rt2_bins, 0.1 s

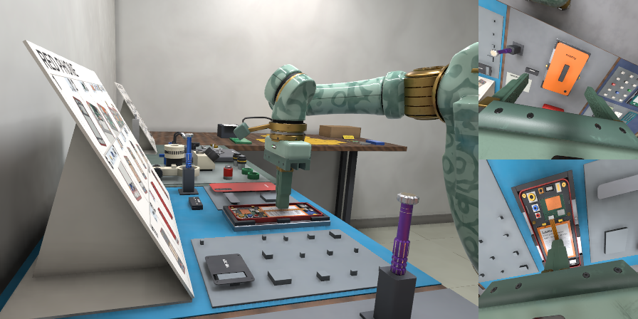R 473 -263 32, 0 0 -100, -15 -99 0, 0. L 535 224 234, 0 0 -100, 0 100 0, 110. Base. Camera 807 268 221, -40 -90 -18, -91 40 5

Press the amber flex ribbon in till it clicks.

0 128 128 122 128 128 128 255 128 128 128 128 128 128 0 128 128 128
